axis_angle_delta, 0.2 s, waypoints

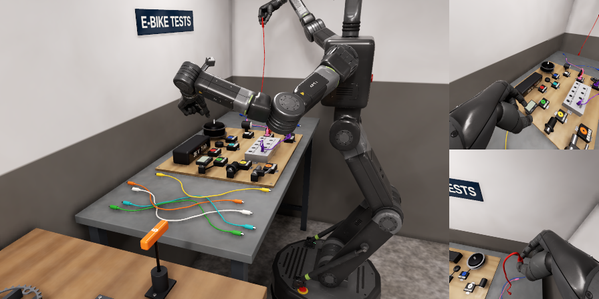R 485 -527 1404, 8 49 -87, 99 -15 0, 1, tips 15 34 124, 16 57 126, 7 45 62, -10 43 56, -22 42 51. L 439 398 1112, -29 -49 -82, -87 50 1, 10, tips 15 -29 125, 15 -64 126, 6 -44 74, -10 -40 66, -21 -39 60. Base. Camera -69 1474 1421, 35 -87 -35, -93 -36 -2

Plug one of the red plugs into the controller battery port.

right position: -0.7 0.1 1.0; rotation: 0.06 0.02 1.00 3.3; gripper: 0.0; thumb: 0.3 1.4 -0.5; index: 0.3 -1.5 -0.6; middle: 0.0 0.0 0.0; ring: 0.0 0.0 0.0; little: 0.0 0.0 0.0
left position: 0.0 0.0 0.0; rotation: -0.21 -0.98 0.06 0.1; gripper: 1.0; thumb: 0.0 0.0 0.0; index: -0.1 0.0 0.0; middle: 0.0 0.0 0.0; little: 0.1 0.0 0.0
base: 0.0 0.0 0.0
